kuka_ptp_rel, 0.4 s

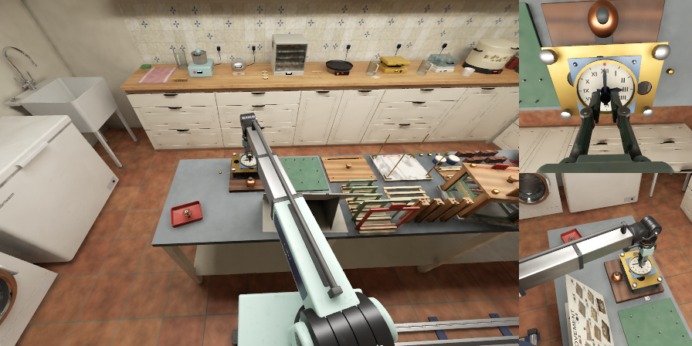R joints -13 88 188 188 0 -88 13, 865 187 144, 0 0 -100, 0 100 0, 17. Torso joints 711. Base. Head -2 48. Camera 34 167 900, 67 -3 -74, -4 -100 0

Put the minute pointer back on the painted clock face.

PTP_REL {A1 -0.02, A2 -0.32, A3 -0.3, A4 -0.3, A5 0.00, A6 0.31, A7 0.02}
GRIP(0.0)
